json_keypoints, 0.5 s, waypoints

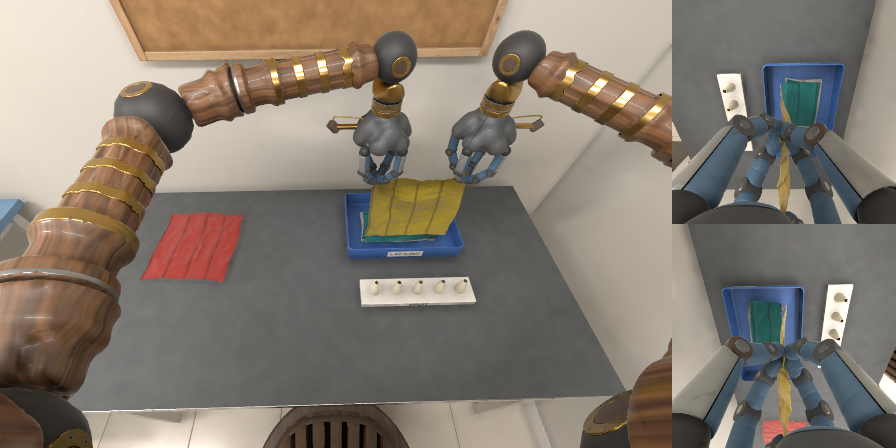R 667 -326 1124, 0 0 -100, -72 70 0, 4, tips 0 -13 177, 12 1 177, 2 10 176, -11 -3 176. L 664 -103 1125, 0 0 -100, 70 72 0, 0, tips 0 4 178, 13 -1 177, -1 -13 177, -13 0 178. Base. Head 0 52. Camera 113 -3 1639, 61 0 -79, 0 -100 0
{"right": {"points": [667.1, -326.4, 1244.1, 675.4, -334.7, 1124.1, 658.4, -318.1, 1124.2], "thumb": [0.0, -13.2, 176.8], "index": [11.9, 0.8, 176.6], "middle": [1.7, 10.2, 175.9], "ring": [-10.9, -3.2, 175.9]}, "left": {"points": [663.9, -103.4, 1245.4, 670.6, -95.9, 1125.4, 656.7, -110.3, 1125.4], "thumb": [0.0, 4.1, 178.3], "index": [12.9, -0.6, 177.3], "middle": [-0.9, -13.3, 176.7], "ring": [-13.1, -0.5, 178.0]}, "base": [0.0, 0.0, 0.000], "head": [0.002, 0.909]}

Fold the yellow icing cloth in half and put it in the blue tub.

{"right": {"points": [704.9, -326.3, 1182.0, 712.2, -333.5, 1062.0, 697.9, -319.6, 1062.0], "thumb": [0.0, 2.5, 166.7], "index": [-13.0, -0.3, 159.5], "middle": [0.3, -12.4, 160.5], "ring": [11.4, -0.3, 160.4]}, "left": {"points": [701.9, -103.3, 1182.9, 709.0, -96.4, 1062.9, 695.1, -110.7, 1063.0], "thumb": [0.0, -15.1, 165.2], "index": [-13.4, 0.2, 160.2], "middle": [-0.3, 11.9, 159.7], "ring": [14.6, -0.2, 158.9]}, "base": [0.1, -0.1, 0.000]}
